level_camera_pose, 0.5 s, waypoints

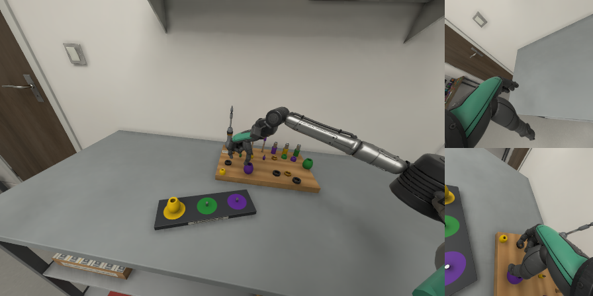R 80 331 478, 0 100 0, -79 0 61, 33, tips 15 14 125, 15 79 125, 6 43 74, -10 40 66, -21 39 60. L -462 150 207, 0 100 0, 35 0 -94, 96, tips 15 12 123, 21 -106 124, 4 -106 125, -13 -107 122, -28 -104 102. Base. Head -20 23. Camera 438, 3 51 86, 100 -5 0
R520583370500600500421500561033t500500500i500500500m500500500r500500500l500500500 L385538302500600500535500406096t500500500i500500500m500500500r500500500l500500500 B500500500 E500500

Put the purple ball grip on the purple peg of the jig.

R532586374500600500421500561033i500501500r500500499 E504502
